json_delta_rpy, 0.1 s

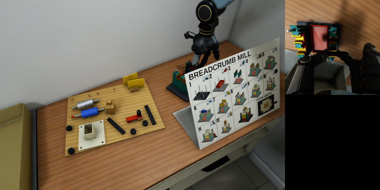R 692 -205 123, 3 -6 -100, 27 -96 7, 10, tips 0 -18 175, 30 105 172, 0 15 177, -30 106 172. Base. Camera 220 311 653, 62 -25 -74, -45 -89 -8

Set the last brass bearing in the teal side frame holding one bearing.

{"arm": {"position": {"x": 0.1, "y": -0.3, "z": -2.2}, "grip": 0.00}}
